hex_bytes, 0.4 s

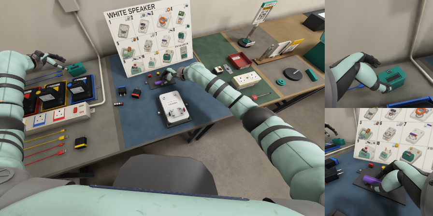R -9 516 434, -64 74 -20, -31 -1 95, 7, tips 13 25 105, 13 53 106, 5 36 62. L -522 461 508, 49 82 30, 53 0 -85, 62, tips 13 -2 104, 18 -77 106, 4 -77 105. Base. Head 4 54. Camera 539, -1 88 47, 100 1 0

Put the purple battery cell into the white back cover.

8817FC778800800800FFF80D8547F28117C37F78018007C4800800800800800800398800800800800800800800800800800800800800800
